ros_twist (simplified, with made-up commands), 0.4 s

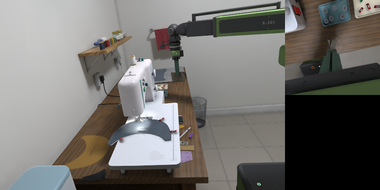R 607 -333 898, 0 1 -100, 0 -100 -1, 3. Camera 602 919 1253, 18 -92 -35, -98 -14 -15

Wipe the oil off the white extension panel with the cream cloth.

twist: {linear: {x: 0.002, y: -0.185, z: 0.000}, angular: {x: 0.00, y: 0.00, z: 0.00}}
gripper: {position: 0.006}
